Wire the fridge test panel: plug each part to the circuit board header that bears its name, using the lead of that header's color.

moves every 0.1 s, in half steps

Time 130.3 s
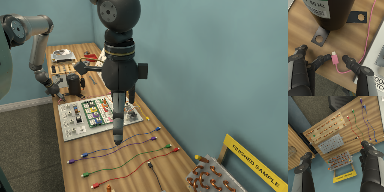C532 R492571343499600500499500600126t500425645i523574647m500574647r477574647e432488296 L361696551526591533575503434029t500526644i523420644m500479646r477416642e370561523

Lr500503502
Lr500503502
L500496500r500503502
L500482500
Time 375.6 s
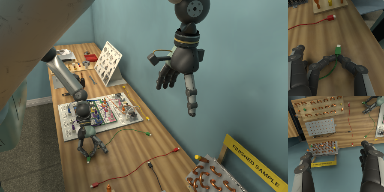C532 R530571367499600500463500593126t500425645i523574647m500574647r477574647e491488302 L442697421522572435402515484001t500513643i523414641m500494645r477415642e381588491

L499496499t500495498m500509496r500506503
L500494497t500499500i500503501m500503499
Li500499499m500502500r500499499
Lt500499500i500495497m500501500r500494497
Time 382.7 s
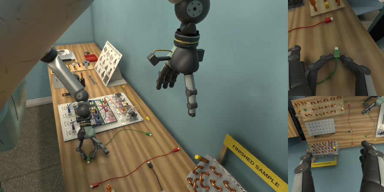C532 R530571367499600500463500593126t500425645i523574647m500574647r477574647e491488302 L441697419519572433402515488016t500519644i523407637m500485647r477408638e382588490

Lt500504501m500498500
hold
Lt500504501
Lt500504501
L500504500t500505501
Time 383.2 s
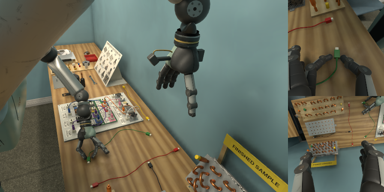C532 R530571367499600500463500593126t500425645i523574647m500574647r477574647e491488302 L442697419519572433402515488019t500521644i523407637m500483647r477408638e382588490

L499504501503496497500
L496504504501490493500
L493504504498486490500
L493506504498486490500
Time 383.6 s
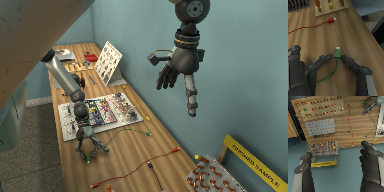C532 R530571367499600500463500593126t500425645i523574647m500574647r477574647e491488302 L442697420527570434404519480021t500522644i523407637m500483647r477408638e379588491

L494506503500490492500
L497506503t500504502
hold
hold
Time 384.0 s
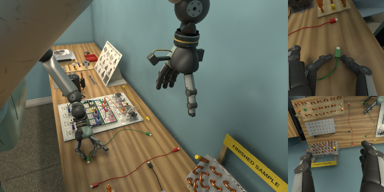C532 R530571367499600500463500593126t500425645i523574647m500574647r477574647e491488302 L441697420531569434405521477020t500522644i523407637m500483647r477408638e376588490

L500506500t500500501i500490492m500504500r500489491
Lt500497501m500506500
L501506499t500497501
Lt500496501m500506500
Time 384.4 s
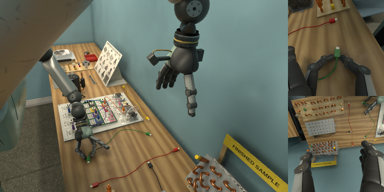C532 R530571367499600500463500593126t500425645i523574647m500574647r477574647e491488302 L441697420531569434405521478014t500519645i523398630m500488647r477398630e376588490

Lt500499500m500501499r500499499
Lt500498499i500501501m500506497r500502501
Li500505504r500504504
Lt500497499i500506505m500506498r500506505
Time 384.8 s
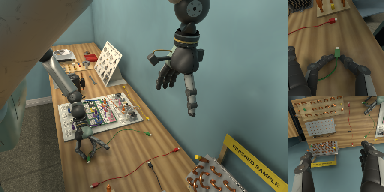C532 R530571367499600500463500593126t500425645i523574647m500574647r477574647e491488302 L441697419531569434405521478012t500519644i523400632m500489646r477400631e376588490

Li500506505r500506505
Li500505504r500505504
Li500505504r500504503
hold
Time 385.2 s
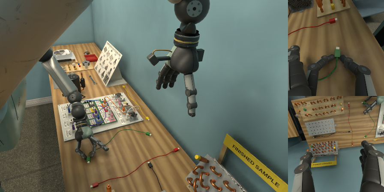C532 R530571367499600500463500593126t500425645i523574647m500574647r477574647e491488302 L441697419531569434405521478012t500519644i523406636m500489647r477406636e376588490

hold
Lt500489497m500517493r500502501
Lt500478490m500533480r500503502
Lt500467482i500503502m500545465r500505503
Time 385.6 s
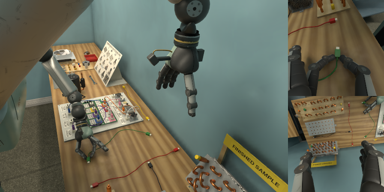C532 R530571367499600500463500593126t500425645i523574647m500574647r477574647e491488302 L441697419531569434405521478009t500518644i523408638m500491646r477409638e376588490

Lt500467481i500505503m500545464r500507504
L501500501i500506504r500507504
L500494497t500475486i500506504m500532475r500507504
L499492499t500480490i500507504m500526482r500507504
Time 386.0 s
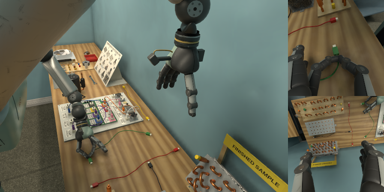C532 R530571367499600500463500593126t500425645i523574647m500574647r477574647e491488302 L442697420531569435405522477000t500512642i523414642m500501641r477416642e376588490

L499492499t500485494m500519489r500507503
L499494499t500485493i500503501m500521487r500506503
L500496497t500503503i500480485m500495505r500478485
Lt500500502i500479485m500497504
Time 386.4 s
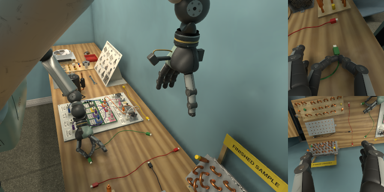C532 R530571367499600500463500593126t500425645i523574647m500574647r477574647e491488302 L442696420531569435405522477000t500514644i523409638m500499645r477411639e376587491

Lm500498503r500480486
Lt500497500m500502501
Lt500496500
Lt500495500m500503500
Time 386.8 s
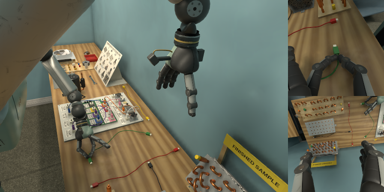C532 R530571367499600500463500593126t500425645i523574647m500574647r477574647e491488302 L442696420531569435405522477000t500512645i523398629m500498647r477398629e376587491

Lt500495500
Lt500495500
Lt500494499
Lt500493499
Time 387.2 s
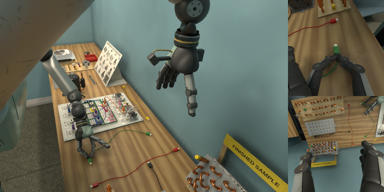C532 R530571367499600500463500593126t500425645i523574647m500574647r477574647e491488302 L442696420531569435405522477000t500509646i523398629m500497648r477398629e376587491

Lt500493499
Lt500493499
Lt500486493i500502502m500522488r500502502
Lt500474484i500504504m500540472r500504503
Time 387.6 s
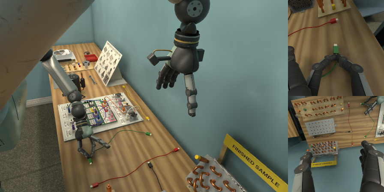C532 R530571367499600500463500593126t500425645i523574647m500574647r477574647e491488302 L442696420531569435405522477000t500507646i523399630m500495648r477399630e376587491

Lt500465474i500506505m500550454r500506505
Li500506505r500506505
Lt500467476i500506505r500506505
Li500507505r500507505
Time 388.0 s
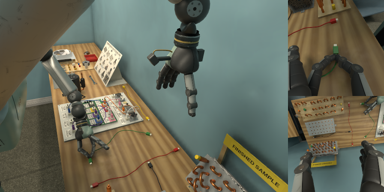C532 R530571367499600500463500593126t500425645i523574647m500574647r477574647e491488302 L442696420531569435405522477000t500504644i523405636m500495648r477406636e376587491

Lt500469477m500550455
Lt500479485i500501500m500539470r500501500
Lt500500496i500492494m500510490r500493495
Lt500516500i500488491m500487498r500490492
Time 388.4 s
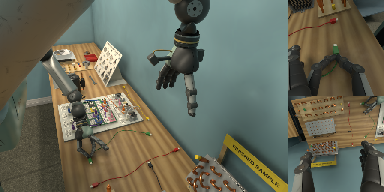C532 R530571367499600500463500593126t500425645i523574647m500574647r477574647e491488302 L442696420531569435405522477000t500507644i523405635m500495646r477405635e376587491

Lt500516501m500483499
Lm500485501r500494495
Lt500508501i500498498r500497498
hold
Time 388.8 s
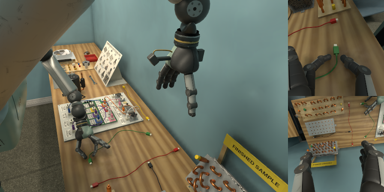C532 R530571367499600500463500593126t500425645i523574647m500574647r477574647e491488302 L442696420531569435405522477024t500521645i523398630m500480646r477398629e376587491

Lr500499500
Li500498498
hold
hold
Lr500499499
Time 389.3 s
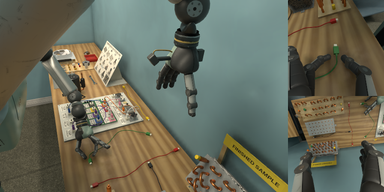C532 R530571367499600500463500593126t500425645i523574647m500574647r477574647e491488302 L442696420531569435405522477025t500522645i523399631m500479646r477399630e376587491

hold
L500498497
L503498491499494501500
L505500486496488504500
L504502484496486504500
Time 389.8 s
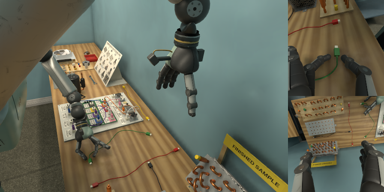C532 R530571367499600500463500593126t500425645i523574647m500574647r477574647e491488302 L443696418534569435406519472025t500522645i523399631m500479646r477399630e376588490

L504500487497488503500
L501500490
hold
hold
hold
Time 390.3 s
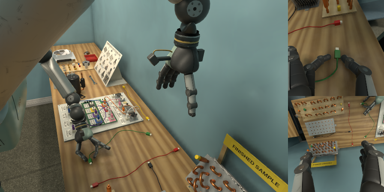C532 R530571367499600500463500593126t500425645i523574647m500574647r477574647e491488302 L443697417536568436407518468025t500522645i523399631m500479646r477399630e375589490

hold
L496496496504494490500
L494494494508490480500
L491494494510488479500
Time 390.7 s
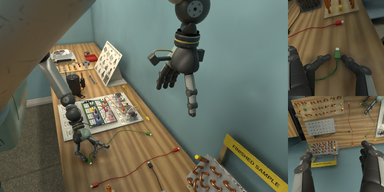C532 R530571367499600500463500593126t500425645i523574647m500574647r477574647e491488302 L443696417544567440411528465026t500522645i523399631m500479646r477399630e372589489

L493494496508488480500
L493498496507490484500
L496500496505494489500
L500500497503496494500
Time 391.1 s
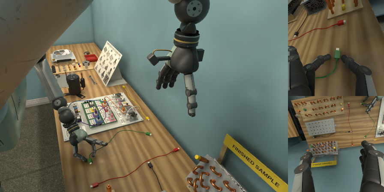C532 R530571367499600500463500593126t500425645i523574647m500574647r477574647e491488302 L442696416554565446416538461026t500522645i523399631m500479646r477399631e368589488

hold
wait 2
Lt500498500i500498498m500501500
L499500496t500495500m500505500
Lm500508500
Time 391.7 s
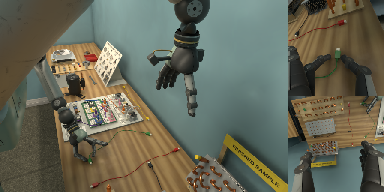C532 R530571367499600500463500593126t500425645i523574647m500574647r477574647e491488302 L442696416555564447417538460023t500521645i523400631m500480646r477399631e368590488

L499500496t500495500m500504500
L499500496t500495500m500505500
L499500496t500495500m500504500
Lt500498499i500498498m500503499r500499499
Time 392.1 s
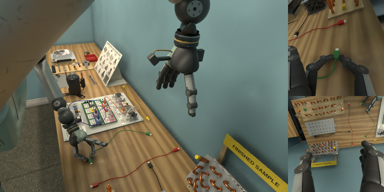C532 R530571367499600500463500593126t500425645i523574647m500574647r477574647e491488302 L442696416555565447416538460011t500515645i523400632m500486647r477399631e368590488

L500500497t500497499i500501500m500505498r500501501
Lt500499500i500497497m500500501r500498498
Lt500497499i500498498m500504499r500499499
Li500498498r500501501
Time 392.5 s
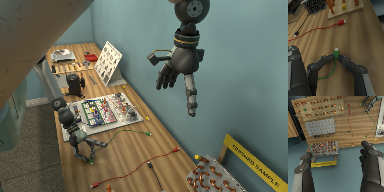C532 R530571367499600500463500593126t500425645i523574647m500574647r477574647e491488302 L442696416555565447416538460007t500514644i523402633m500489646r477399631e368590488

Li500501500r500503502
Lr500503502
Li500499499r500502502
Lr500505504
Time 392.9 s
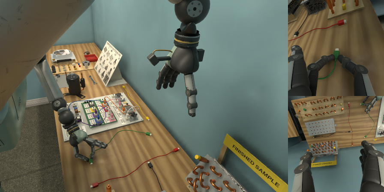C532 R530571367499600500463500593126t500425645i523574647m500574647r477574647e491488302 L442696416555564447416538460006t500513644i523407637m500489646r477403634e368590488

Li500497498
Lr500503502
hold
Li500499499m500503499
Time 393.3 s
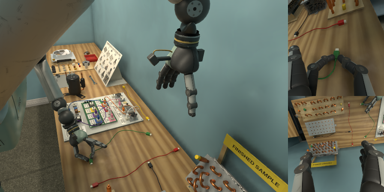C532 R530571367499600500463500593126t500425645i523574647m500574647r477574647e491488302 L442696416555564447416538460006t500513644i523405635m500489646r477407637e368590488

L499498499499500501500t500499500i500501501m500501500
L501500499497500503500t500501500m500499500
L503500500499500504500i500501501
L503500500497500506500t500502500m500499500
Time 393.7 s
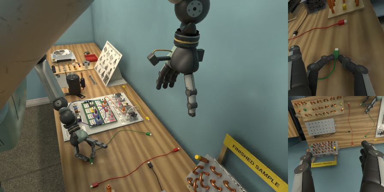C532 R530571367499600500463500593126t500425645i523574647m500574647r477574647e491488302 L443697416553565446416535460007t500514644i523406636m500488646r477407636e369590488

L501500499496500510500m500498500
L503500500495500514500
L503502500492502517500
L503502500490502519500
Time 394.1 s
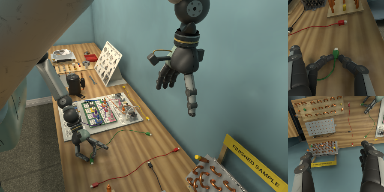C532 R530571367499600500463500593126t500425645i523574647m500574647r477574647e491488302 L443697416546567442412524459010t500515644i523406637m500487646r477407636e371590488

L503502500492500520500
L500504500492500520500
L499506499493500518500
L497506497495500517500
